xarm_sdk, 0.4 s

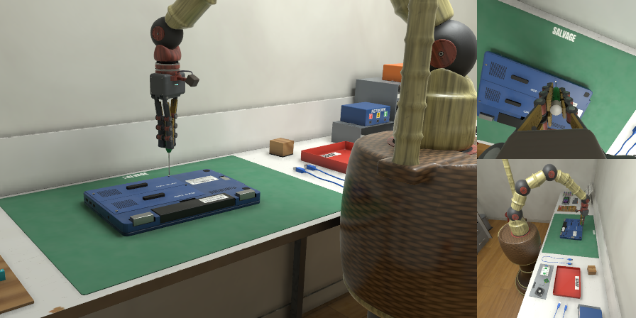R 622 287 134, 0 0 -100, 37 -93 0, 13. Base. Camera -498 965 448, 74 -61 -27, -63 -78 2
arm.set_servo_cartesian([621.6, 286.8, 133.8, 179.8, 0.1, 21.7])
arm.set_gripper_position(83)
base.move(0.0, 0.0, 0.0)

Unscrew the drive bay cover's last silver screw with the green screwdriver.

arm.set_servo_cartesian([622.1, 287.5, 128.8, 180.1, 0.3, 77.2])
arm.set_gripper_position(0)
base.move(0.2, 0.1, 0.0)
